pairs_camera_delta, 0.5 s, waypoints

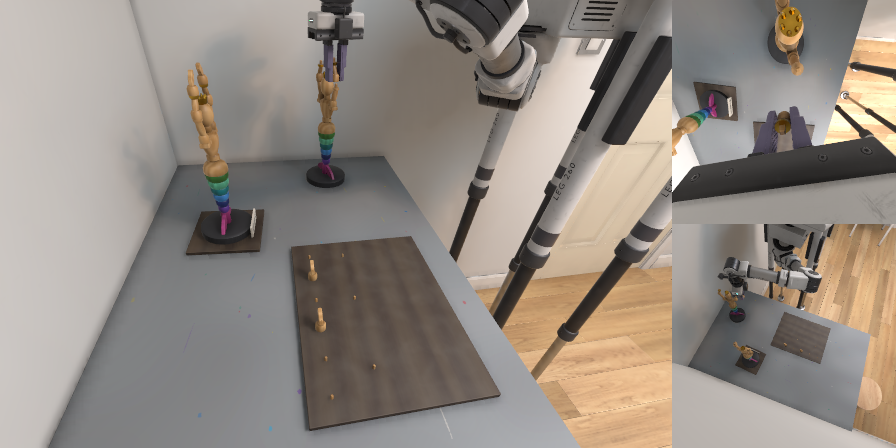R -3 -340 733, -3 80 60, 89 -25 38, 18. Base. Camera 495, 3 -80 -60

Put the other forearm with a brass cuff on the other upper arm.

position x=+0 y=-45 z=+44 rotation rx=+0.7 ry=-0.9 rz=-0.7 grip=-7 | base forward=+0 left=+0 turn_left=+0.0
